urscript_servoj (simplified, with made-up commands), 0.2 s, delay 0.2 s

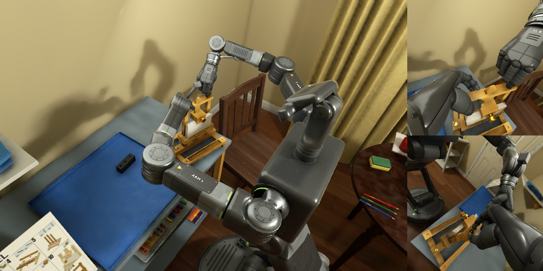R joints 98 47 -89 62 129 -95 -83, 507 -290 313, 0 0 -100, -22 98 0, 5, tips 14 32 125, 16 61 125, 6 43 74, -10 40 66, -21 39 60. L joints 95 8 -96 78 77 -35 77, 533 -185 295, -17 -62 -77, -96 27 -1, 20, tips 15 -30 124, 24 -65 125, 6 -65 125, -10 -43 56, -22 -42 51. Torso joints 355. Base. Camera -33 641 1137, 35 -60 -72, -82 -56 7
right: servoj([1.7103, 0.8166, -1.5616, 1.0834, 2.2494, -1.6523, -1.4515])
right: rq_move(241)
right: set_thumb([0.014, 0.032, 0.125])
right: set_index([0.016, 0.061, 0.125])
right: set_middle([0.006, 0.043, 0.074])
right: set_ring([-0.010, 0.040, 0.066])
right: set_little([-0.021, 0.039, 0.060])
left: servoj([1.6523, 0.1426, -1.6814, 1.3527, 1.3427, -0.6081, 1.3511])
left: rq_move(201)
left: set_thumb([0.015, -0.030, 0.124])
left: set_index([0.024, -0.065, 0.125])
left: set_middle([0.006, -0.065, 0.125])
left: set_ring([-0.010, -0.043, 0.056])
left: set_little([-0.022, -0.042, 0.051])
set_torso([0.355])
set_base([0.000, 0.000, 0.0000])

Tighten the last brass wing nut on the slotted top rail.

right: servoj([1.7350, 1.0161, -1.5854, 1.4161, 2.1084, -1.2555, -0.8511])
right: rq_move(239)
right: set_thumb([0.015, 0.032, 0.125])
right: set_index([0.016, 0.062, 0.125])
right: set_middle([0.006, 0.043, 0.075])
right: set_ring([-0.010, 0.040, 0.067])
left: servoj([1.6392, 0.1409, -1.6890, 1.3485, 1.3332, -0.6005, 1.3553])
left: rq_move(241)
left: set_thumb([0.015, -0.055, 0.115])
left: set_index([0.022, -0.052, 0.121])
left: set_middle([0.006, -0.052, 0.120])
left: set_ring([-0.011, -0.043, 0.056])
left: set_little([-0.021, -0.042, 0.051])
set_torso([0.358])
set_base([0.000, 0.000, 0.0005])
